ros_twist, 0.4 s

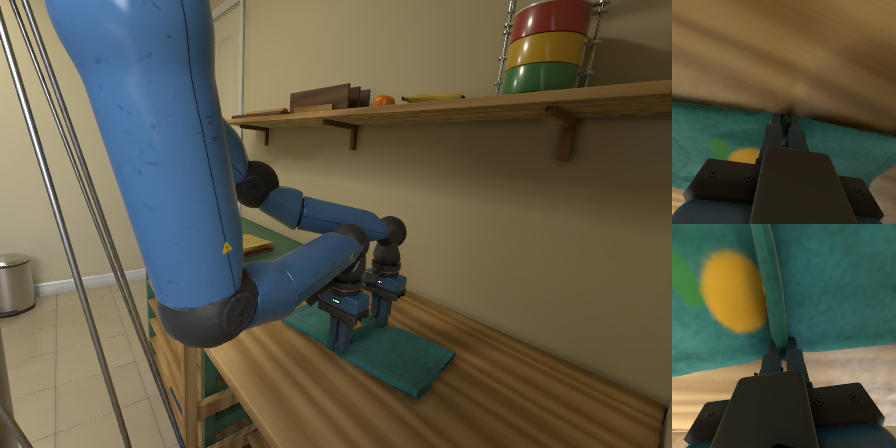R 437 -53 16, 1 0 -100, 26 -96 0, 11. L 586 -14 17, 0 0 -100, 26 -97 0, 11. Base. Camera 66 -513 397, 58 79 -21, 82 -57 8

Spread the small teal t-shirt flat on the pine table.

right_twist: {linear: {x: 0.001, y: -0.002, z: 0.000}, angular: {x: -0.01, y: -0.01, z: 0.00}}
right_gripper: {position: 0.005}
left_twist: {linear: {x: 0.000, y: 0.001, z: 0.000}, angular: {x: 0.00, y: 0.00, z: 0.00}}
left_gripper: {position: 0.005}
cmd_vel: {linear: {x: 0.000, y: 0.000}, angular: {z: 0.000}}
